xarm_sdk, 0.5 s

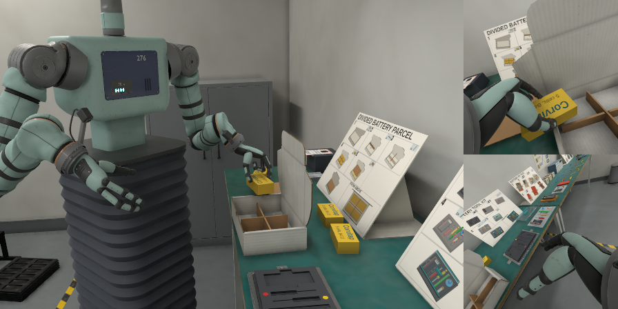R 410 -250 226, 27 84 -47, 81 -47 -36, 81, tips 13 -10 103, 18 89 104, 3 90 105. L 369 211 114, 39 -25 -89, -52 -85 1, 29, tips 13 -11 105, 13 -68 105, 6 -37 53. Base. Camera 1018 -649 463, -64 73 -25, 76 65 -4
right.set_servo_cartesian([410.0, -250.0, 226.0, -142.5, -53.5, 28.4])
right.set_gripper_position(850)
right.move_thumb(12.6, -10.3, 103.3)
right.move_index(17.8, 89.0, 104.3)
right.move_middle(3.4, 89.6, 105.3)
left.set_servo_cartesian([369.2, 211.2, 113.9, 179.4, -27.6, -31.2])
left.set_gripper_position(306)
left.move_thumb(12.5, -11.0, 104.6)
left.move_index(13.0, -68.2, 105.2)
left.move_middle(5.6, -37.0, 53.1)
base.move(0.0, 0.0, 0.0)

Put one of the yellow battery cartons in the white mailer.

right.set_servo_cartesian([410.7, -249.8, 225.4, -142.5, -53.6, 28.4])
left.set_servo_cartesian([431.9, 183.0, 103.6, 180.1, -28.5, -42.4])
left.set_gripper_position(151)
left.move_thumb(15.5, -26.0, 102.5)
left.move_index(14.4, -54.0, 103.1)
left.move_middle(5.6, -38.0, 53.1)
base.move(0.0, -0.2, 0.0)
